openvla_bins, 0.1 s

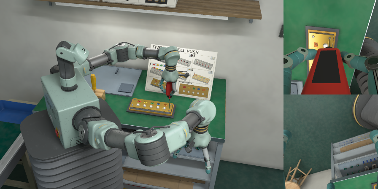R 215 247 1304, 0 80 60, -47 -53 71, 142, tips 0 -82 147, 71 41 147, -71 41 147. L 155 -18 1827, 1 80 60, 40 55 -73, 39, tips 0 25 146, 29 -17 145, -19 -13 145. Base. Camera 1254, 0 -80 -60

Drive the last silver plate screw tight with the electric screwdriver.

128 128 128 128 128 128 255 128 128 128 128 128 128 128 128 128 114 123 129 128 129 129 43 128 128 128 128 128 128 128 128 128 128 128 128
